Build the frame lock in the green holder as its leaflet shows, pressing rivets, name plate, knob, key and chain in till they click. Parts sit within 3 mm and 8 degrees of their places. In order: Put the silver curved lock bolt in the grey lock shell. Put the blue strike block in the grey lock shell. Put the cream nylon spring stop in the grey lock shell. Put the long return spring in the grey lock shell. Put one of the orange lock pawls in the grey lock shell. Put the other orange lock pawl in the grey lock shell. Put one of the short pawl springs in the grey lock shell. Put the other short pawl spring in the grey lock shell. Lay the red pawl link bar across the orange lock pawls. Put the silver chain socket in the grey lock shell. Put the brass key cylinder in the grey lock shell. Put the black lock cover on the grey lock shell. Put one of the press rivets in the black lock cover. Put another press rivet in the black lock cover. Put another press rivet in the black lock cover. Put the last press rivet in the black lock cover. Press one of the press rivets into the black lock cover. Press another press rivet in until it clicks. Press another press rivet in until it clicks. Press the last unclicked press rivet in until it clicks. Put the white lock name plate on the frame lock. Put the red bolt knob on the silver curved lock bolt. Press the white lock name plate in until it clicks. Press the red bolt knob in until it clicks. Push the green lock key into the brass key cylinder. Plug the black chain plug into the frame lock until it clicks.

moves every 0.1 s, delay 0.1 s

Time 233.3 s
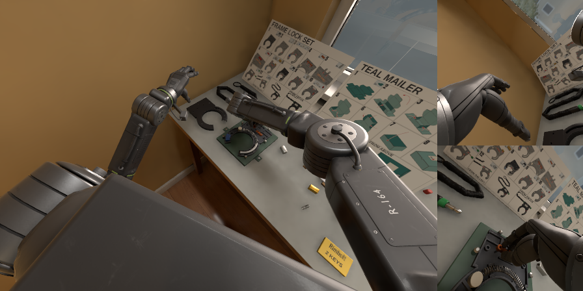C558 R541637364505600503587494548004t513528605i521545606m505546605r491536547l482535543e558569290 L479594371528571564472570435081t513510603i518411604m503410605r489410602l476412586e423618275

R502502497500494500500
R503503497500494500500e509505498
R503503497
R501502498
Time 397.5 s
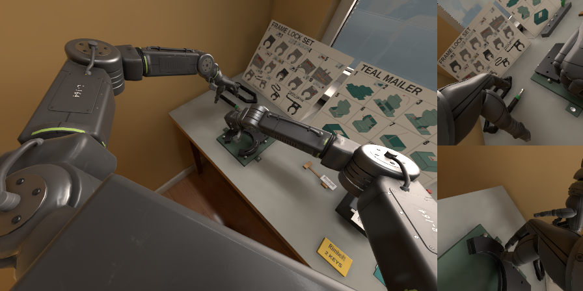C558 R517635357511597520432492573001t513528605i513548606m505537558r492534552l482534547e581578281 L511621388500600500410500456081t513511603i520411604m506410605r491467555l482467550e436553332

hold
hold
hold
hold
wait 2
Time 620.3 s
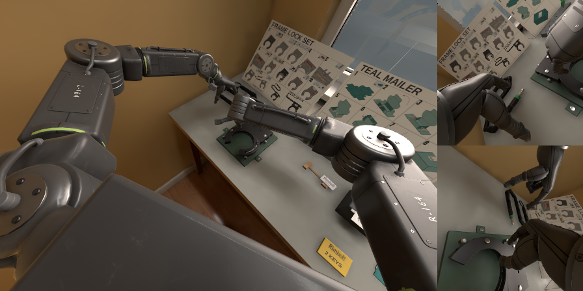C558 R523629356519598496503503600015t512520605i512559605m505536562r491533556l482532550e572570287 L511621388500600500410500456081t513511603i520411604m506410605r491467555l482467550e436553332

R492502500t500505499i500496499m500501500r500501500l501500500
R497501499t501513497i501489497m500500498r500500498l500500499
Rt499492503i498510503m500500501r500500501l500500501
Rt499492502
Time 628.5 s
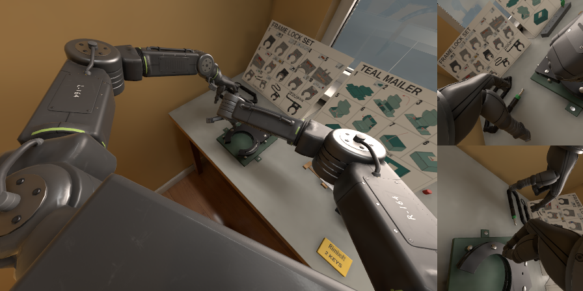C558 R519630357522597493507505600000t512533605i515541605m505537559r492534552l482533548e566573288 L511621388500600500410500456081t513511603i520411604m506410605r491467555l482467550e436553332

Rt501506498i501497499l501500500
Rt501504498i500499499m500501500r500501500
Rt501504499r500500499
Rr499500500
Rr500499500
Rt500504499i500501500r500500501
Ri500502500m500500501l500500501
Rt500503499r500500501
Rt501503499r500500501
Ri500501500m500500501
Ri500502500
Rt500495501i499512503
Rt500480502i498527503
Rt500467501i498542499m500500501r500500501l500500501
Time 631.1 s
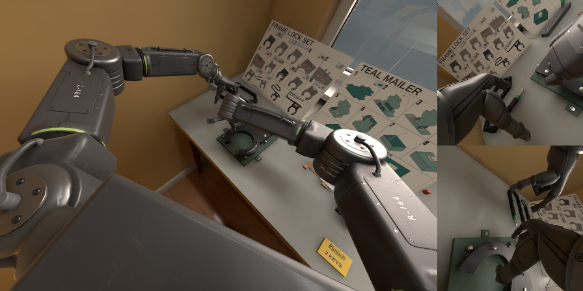C558 R520631357521598494505505600036t513505597i513572595m505537562r492534555l482533550e567574287 L511621388500600500410500456081t513511603i520411604m506410605r491467555l482467550e436553332

R500501499501496502500t501510497i501491499
R500501499500496502500t501510499
R500501499500496502500t501509500i501495500
R501501499501496502500t500504500i500499500
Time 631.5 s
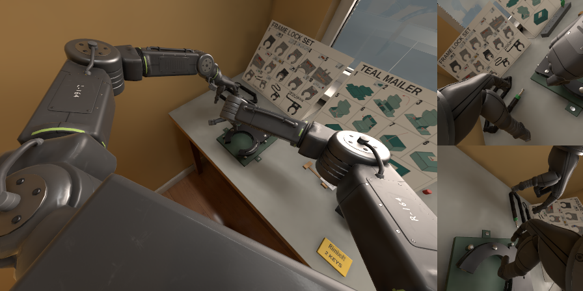C558 R519631357520598496500504600018t514517591i514560591m505537562r492534555l482533550e568574287 L511621388500600500410500456081t513511603i520411604m506410605r491467555l482467550e436553332

R501502499501496502500t500497499i501497499m500500499r500500499l500500499
R501502499501495502500t500496500i500497500m500500501r500500501l501500500
Rt500501500
R500501499500496501500m500500501r500500501l500500501
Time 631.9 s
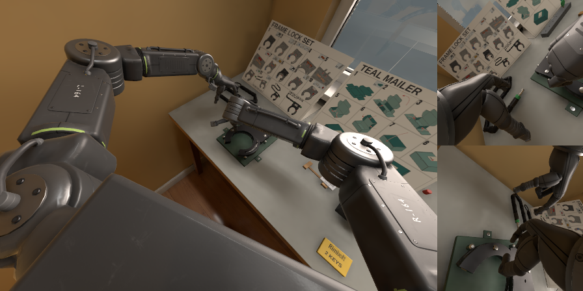C558 R519632358518598498495503600015t514519590i515556591m505537562r492534555l482533549e570575286 L511621388500600500410500456081t513511603i520411604m506410605r491467555l482467550e436553332

R500501499500496501500t500504500
R501501499501495502500t500501499i500498499m500500499r500500499
R501501499501495502500t500502499i500497499m500500497r500500497l500500498
R501501499501496502500t501500500i500499500m500499500r500499500l501500500
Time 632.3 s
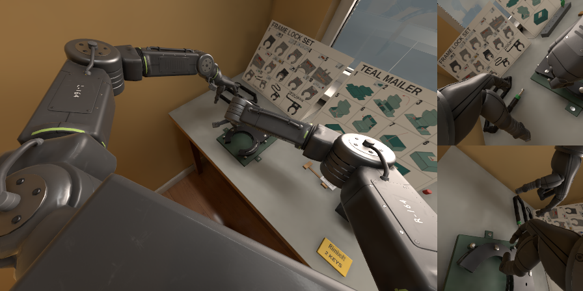C558 R519633358517599499490503599011t514522590i514555591m505537562r492534556l482533550e571575286 L511621388500600500410500456081t513511603i520411604m506410605r491467555l482467550e436553332

R501501499500496502500t500502500i500498500m500500499r500500499l501500499
R500501499500496502500t500500501i499502501m500500502r500500502l500500501
R500501499500496502500i500502500
R501502499501496502500r500500501
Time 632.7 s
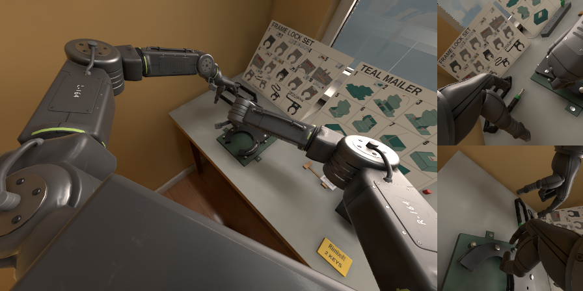C558 R519633358515599500485502599009t514524590i515553591m505536561r492534554l482533549e573576285 L511621388500600500410500456081t513511603i520411604m506410605r491467555l482467550e436553332

R501502499501496502500
R501501499501496501500
R500501499500495501500
R500501499500495502500
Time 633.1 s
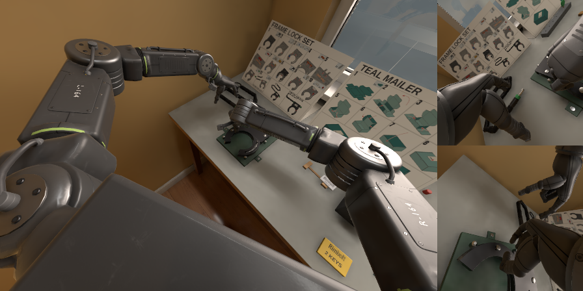C558 R519634358513599501480501598010t514523591i515555591m505537563r492534556l482533550e574576285 L511621388500600500410500456081t513511603i520411604m506410605r491467555l482467550e436553332

R501501499500496502500
R501501499501496502500
R501501499501496502500
R500501499501496502500
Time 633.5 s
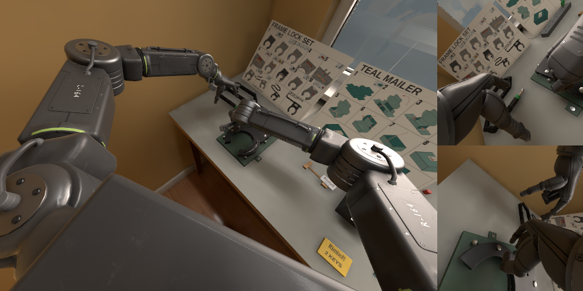C558 R519635358511599502475501597010t514523591i515555591m505537563r492534556l482533550e575577284 L511621388500600500410500456081t513511603i520411604m506410605r491467555l482467550e436553332

R501501499500496502500
R501501499500496501500
R501501499
hold
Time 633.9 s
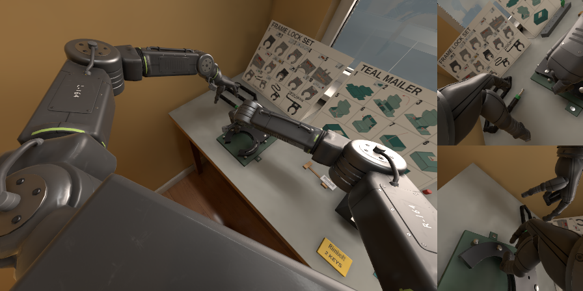C558 R519635358509600503471500596010t514523591i515555591m505537563r492534556l482533550e576577284 L511621388500600500410500456081t513511603i520411604m506410605r491467555l482467550e436553332

hold
R500499499
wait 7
R498502498500500501500
R496505498
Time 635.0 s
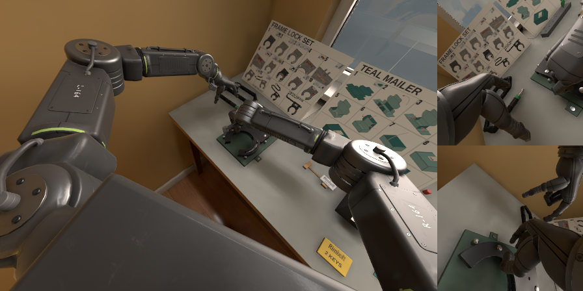C558 R519636359509600503470500595010t514523591i515555591m505537563r492534556l482533550e576577284 L511621388500600500410500456081t513511603i520411604m506410605r491467555l482467550e436553332

R495510497500499501500e494503501
R495512497
R497511498
R498507498
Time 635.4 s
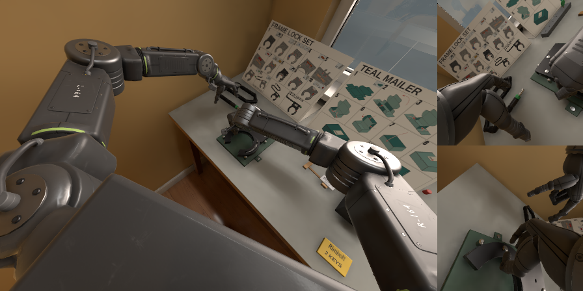C558 R517639358508600503469500595010t514523591i515555591m505537563r492534556l482533550e575578284 L511621388500600500410500456081t513511603i520411604m506410605r491467555l482467550e436553332

R500504499
hold
hold
hold
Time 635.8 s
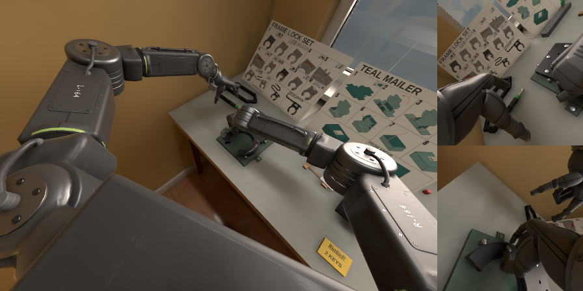C558 R517641358508600503469500595010t514523591i515555591m505537563r492534556l482533550e574579283 L511621388500600500410500456081t513511603i520411604m506410605r491467555l482467550e436553332

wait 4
Rt501500499
hold
hold
hold
Rt500500501
hold
hold
hold
Rt499500500
hold
hold
hold
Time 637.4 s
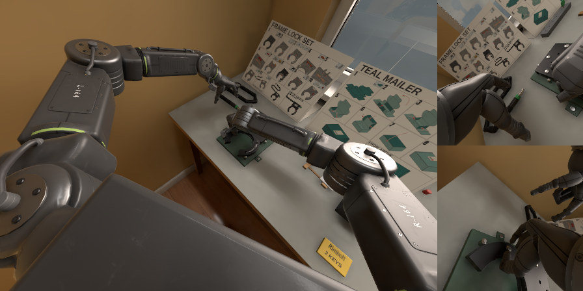C558 R517641358508600503469500595009t514524591i515555591m505537563r492534556l482533550e574579283 L511621388500600500410500456081t513511603i520411604m506410605r491467555l482467550e436553332

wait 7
Rt500502500i500498500
R500499498t500502499i500499500m500500499
Rt500503499i500498499m500500498r500500498l501500498
R501499498i500498499m500500497
R501499498m500500497r500500497
Rt500498501i500501501m500500502r500500501l500500501
Rt500501500i500499500m500500501r500500501l500500501
